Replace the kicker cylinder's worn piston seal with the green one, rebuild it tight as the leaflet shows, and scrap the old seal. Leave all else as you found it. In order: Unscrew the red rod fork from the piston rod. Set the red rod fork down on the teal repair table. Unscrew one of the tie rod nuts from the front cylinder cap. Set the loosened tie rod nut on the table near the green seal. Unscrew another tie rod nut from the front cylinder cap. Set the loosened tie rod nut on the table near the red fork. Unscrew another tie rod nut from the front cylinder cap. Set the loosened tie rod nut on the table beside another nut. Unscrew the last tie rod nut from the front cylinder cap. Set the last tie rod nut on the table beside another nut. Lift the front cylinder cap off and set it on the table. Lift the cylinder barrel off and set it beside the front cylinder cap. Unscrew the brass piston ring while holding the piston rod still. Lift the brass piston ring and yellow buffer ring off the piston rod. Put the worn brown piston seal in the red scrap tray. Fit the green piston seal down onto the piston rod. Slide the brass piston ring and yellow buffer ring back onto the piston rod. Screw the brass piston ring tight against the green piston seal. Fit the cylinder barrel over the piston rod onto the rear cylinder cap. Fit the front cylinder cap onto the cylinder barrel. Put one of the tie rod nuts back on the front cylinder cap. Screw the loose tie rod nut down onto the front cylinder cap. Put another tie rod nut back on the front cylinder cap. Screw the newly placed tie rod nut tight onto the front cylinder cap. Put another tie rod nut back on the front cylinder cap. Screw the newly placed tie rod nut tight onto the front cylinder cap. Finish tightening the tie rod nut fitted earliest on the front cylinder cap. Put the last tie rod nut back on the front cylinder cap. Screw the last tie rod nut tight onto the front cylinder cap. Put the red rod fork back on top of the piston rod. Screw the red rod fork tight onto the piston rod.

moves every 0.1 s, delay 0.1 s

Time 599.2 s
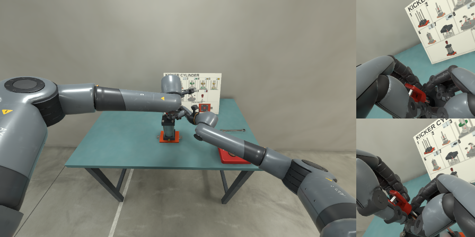C542 R490613383406534501505508600007t517528624i524558626m506544575r487540567e592591289 L488603382500600500541500409021t517472624i525435625m506434625r486439621e424539307 E500542

Rt502524493i499480490m500500497r500500497 Lt505464484i498520492m500511496
Rt503529489i498475486 Lt504467485m500510496
Rt504531487i498472483m500500497r500500497 Li498520493m500512496r500502500
Rt504533485i498469481m500500497r500500497 Lt503471488i498518494
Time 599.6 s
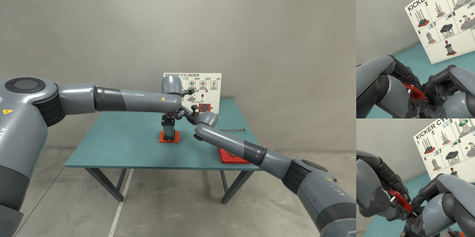C542 R490613383406534501504509600002t517532623i524557625m506544572r487540564e592591289 L488603382500600501541501409015t518468622i525437624m506435624r486440621e424539308 E500542

Rt504536483i497466478m500500497r500500497 Lt503470487i498519493
Rt505535483m500500497r500500497 Lt503468485i498520492
R501500500501500499500m500500497r500500497 L500499500499502499500
Rm500500497 L500499500499508500500
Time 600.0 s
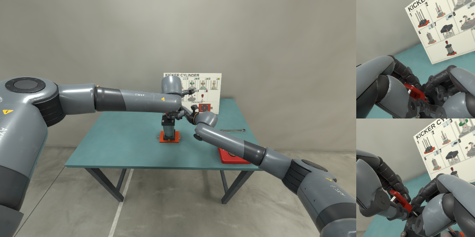C542 R490613383406534501505509600002t517533623i524557625m506544568r487540560e592591289 L488603382500600501541501409015t517468622i525437624m506435624r486441621e423539307 E500542

Rm500500497r500501498 L499499499500516500500
L499499499500523500500
R501500500t505536483m500501498r500501498 L499499499499528500500
L499499499499530500500e480497490
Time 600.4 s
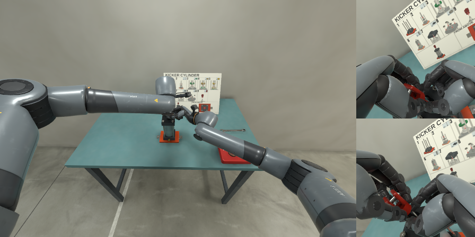C542 R490613383406535502505508600002t517532623i524556624m506544565r487541558e592591289 L488603382499600501511501401015t518468622i525437624m506435624r486441621e417540305 E500542

L499499499499529499500
Rt505537482i498468480m500500499r500502499 L499499499499526499500
R498500499 L500499499499521499500t502471488i499518493
L500499500500513500500t500477491i499515494m500510496
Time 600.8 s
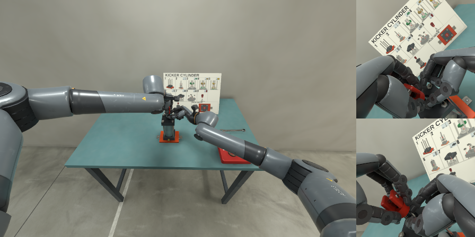C542 R491613383406535502505508600000t517534623i524552623m506545564r486543556e592591289 L488603382500600501474501403015t517468622i525438624m506435624r486441621e410539302 E500542

Rt505530486i498476486 Lt501478492i499513495m500509496
R492501499t504523490i499481490m500500501r500499501 L498499501t504474489i499513495m500510496
R491501499501499500500t503519493i499486493r500499502 L497499501499499499500t505470487i499515495m500511496
Rt502514495i499490495m500500502 Lt506467485i499517493m500513495
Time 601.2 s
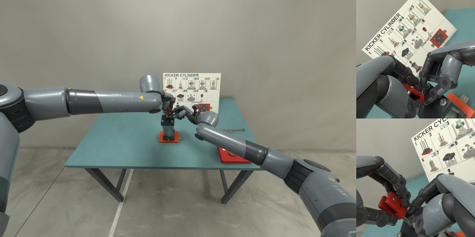C542 R491613383406534502505509599000t516536622i524550622m506545564r486542557e592591289 L487603382500600501470501405015t515469623i525439624m506435624r486441621e409539301 E500542

Rt502509497i500495497m500499503r500499503 L498499501499501500500
Rt501503499i500500499m500499503r500499503 L498499501499506500500
Rt501501500i500501501m500499504r500499503 L498499501500513500500
Ri500501501r500499503 L498499500500518500500
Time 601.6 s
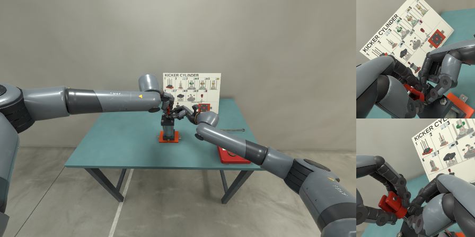C542 R491613383406534502505508600000t516535622i524552622m506544568r487541560e592591289 L487603382500600501461501408015t515469622i525439624m506435624r486441621e408539301 E500542

Rm500500503 L498499500499520500500t506470487i499515494m500512495e498496498
R492501499t501503499r500500502 L498499500499519500500t506469486i499516493
R493501499 L499499501500516500500t504475490i499513495m500510496
L499499501500510500500t503478492i499512496m500509497
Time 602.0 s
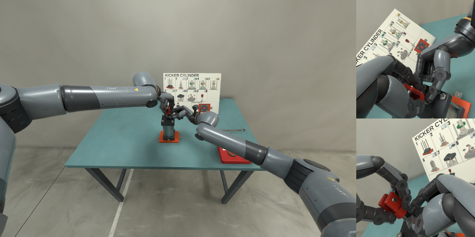C542 R492613384406534502505508600000t517534623i524551623m506544571r487541563e592591289 L487603382500600501437501422015t517469623i525439624m506435624r486441621e408539300 E500542

Lt503474489i499514495m500510496
L499499500t503470487i499516494m500511496
Lt503467485i499518493m500512495
Rt500503499 Lt502475490i499514495m500509497
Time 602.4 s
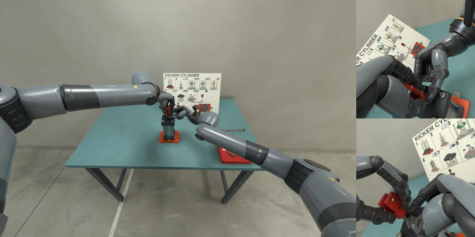C542 R492613384406534502505508600000t517534623i524551622m506544571r487541563e592591289 L487603382500600501435501424015t517468623i525438624m506436624r486441621e408539300 E500542

Rt500501500i500501500 L499498500t501491498i500505499m500503499
R493500499t500499500 Lt500501500i500499500m500499500r500499500
Ri500502500 L499498500t500501500i500499500m500499500r500498500
R494500498t500498500i500503501 L499498500t500501500i500498500m500498500r500497500
R496499498t500497500i500504501 L498498500t500501500i500498500m500498500r500497500
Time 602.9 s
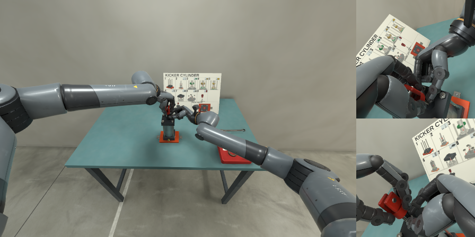C542 R492613383406534502505508600000t517533622i524551622m506544571r487541563e592590289 L488603382500600501435501424020t518472623i525437624m506434624r486440621e408539300 E500542

R498498498t500493501i501510502m500500501 L498498500500498500500t500505500i501494500m500494500r499493500
R503496499t500485501i502519502m500500502r500500502 L497499500500495500500t499508500i501492500m500494500r499489500
R511493499t500488501i502523501m500500503r500499503 L497500499500492500500t499508500m500496500
R521488499i501514501m500500503 L495501499500486500500t499504500i500496500e498496498
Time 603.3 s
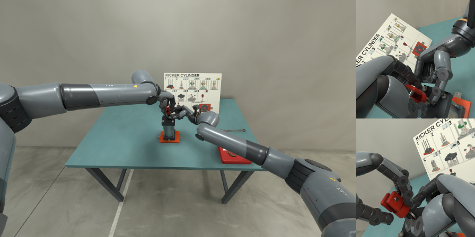C542 R493612383406534501504508600015t517523623i525566624m506544572r487541564e595589288 L488602382500600501439501421032t517478623i526430624m506428624r485431621e409538300 E500542

R530484499i500504500 L494501500499481500500t500501500i500498500e500495499
R533483500r500500501 L493501500500476500500t500499500i500499500
R531484500i500498500e524463497 L491501500500472500500i500501500
R524486500500500500500e518467498 L491502499500474500500
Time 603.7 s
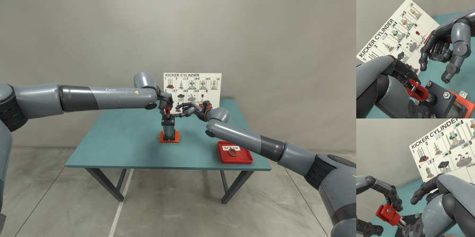C542 R505606383406534502505508600025t517518624i526575625m506544574r487540566e605576287 L485603382500600501466500406037t517480623i526426625m506428624r485427621e408537300 E500542

R516490499 L492501499500477500500i500502500
R508496499 L495501500500483500500
L497500499500489500500
R500500500 L498501493500494500500
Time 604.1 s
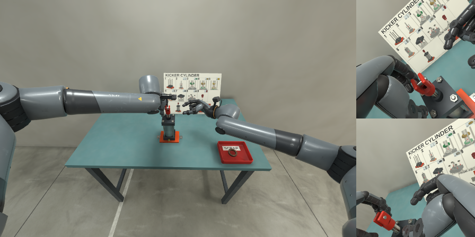C542 R512602383406534502505508600024t517518624i526574625m506544574r487540567e608571286 L482603382500600501496501400035t517479623i526427625m506428624r485427621e409538301 E500542

L501500488
L512500490
L524500495
L533499497e520498511
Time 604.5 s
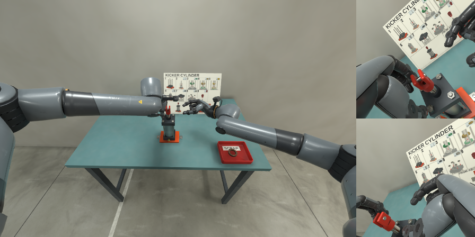C542 R512602383406534502505508600024t517518624i526574625m506544574r487540567e609570286 L484603379500600501500501400038t517479623i526423625m506428624r485427621e412539302 E500542

L535499497i499507499
L534499497i499508499
L530499500i500502500m500506499
R501499499 L510498514i500499500
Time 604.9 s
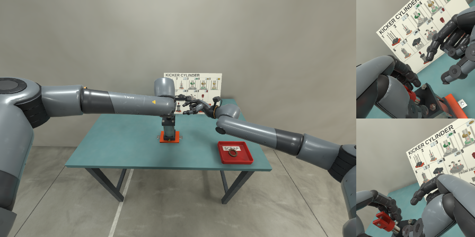C542 R512602383406534502505508600024t517518624i526574625m506544574r487540567e609570286 L496604379500600500500500400035t517479623i526429624m506426625r485422622e420539306 E500542

R500499500 L487499526r501506499
L475500520r500501500
L476500506m500499500e487496494
R498499499 L485500498
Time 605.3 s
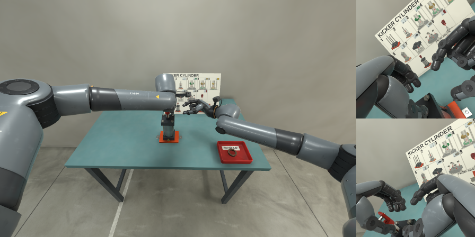C542 R512602383406534502505508600024t517518624i526574625m506544574r487540567e608570286 L492603386500600500499500400035t517479623i526427624m506428624r485428621e418539305 E500542

hold
R500500499 Lt496500500
Lt495500500
hold
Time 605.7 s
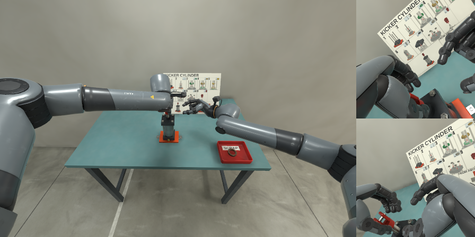C542 R511602383406534502505508600024t517518624i526574625m506544574r487540567e608570286 L489603385500600501499501400036t520479624i526427624m506427624r485427621e417539305 E500542

Lt495499500
R498500499 Lt494499500
hold
hold
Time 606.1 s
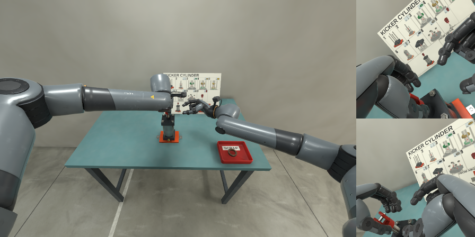C542 R511602383406534502505508600024t517518624i526574625m506544574r487540567e608571286 L490603385500600500499500400036t519479624i526427624m506427624r485427621e417539305 E500542

R499500500 L497500501t494499499
hold
Lt494499499
L492500501t494499499
L485500502t494499499
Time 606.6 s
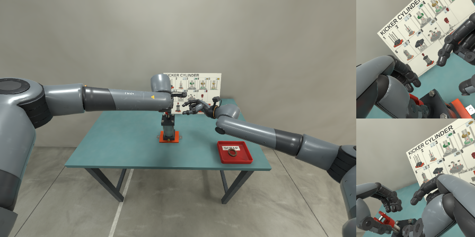C542 R511602383406534502505508600024t517518624i526574625m506544574r487540567e608571286 L490603385501600500499500400036t518479624i526427624m506427624r485427621e417539305 E500542

L477499503
L471500504t491499499
R496499500 L474500495t490497499
L488500479t496496499
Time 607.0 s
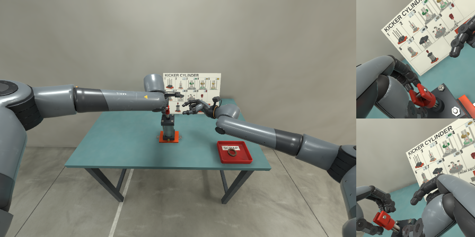C542 R511602383406534502505508600024t517518624i526574625m506544574r487540567e609571286 L482603385500600501500501400036t511480623i526427624m506427624r485427621e412539302 E500542

R501500500 L507500474t504499500
R504500499 L524499484t506500501e508496504
R504500500 L532499495
L536499498499502500500
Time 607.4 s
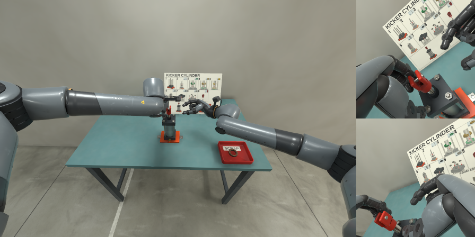C542 R512602383406534502505508600024t517518624i526574625m506544574r487540567e609570286 L488603378500600501500501400039t516479623i526421625m506427625r485427621e413538302 E500542

R502500499 L534500497t501500500i499508500
L533498497m500506499
L519497507i500501500m500506499
R500499499 L497499522m500502500r501507499
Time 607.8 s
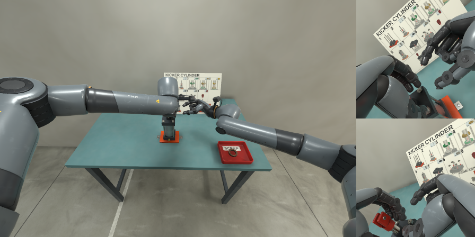C542 R512602383406534502505508600024t517518624i526574625m506544574r487540567e609570286 L499603380500600500499500400035t517479624i526428625m506428624r485424622e421539307 E500542

R498500500 L478500525i500499500e497500499
L474501512m500499500r500501500
R497500500 L476499501
L478499499501499500500r500499500
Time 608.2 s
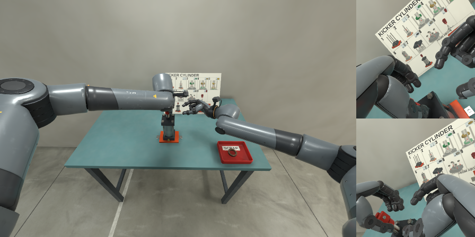C542 R511602383406534502505508600024t517518624i526574625m506544574r487540567e608571286 L490603385500600500498500400037t520481624i526428625m506428624r485428621e418539305 E500542

L476499502
L477500503t497496500
L484501499t498495499
L496500490
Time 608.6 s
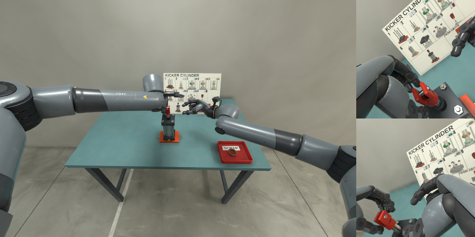C542 R511602383406534502505508600024t517518624i526574625m506544574r487540567e609571286 L481603386500600501500501400036t516479624i526427625m506427624r485427621e412539302 E500542

L511499486500494500500t500499500
R502499499 L522499491500482500500t501501500e522497511
L521499497500474500500
L512500500500471501500
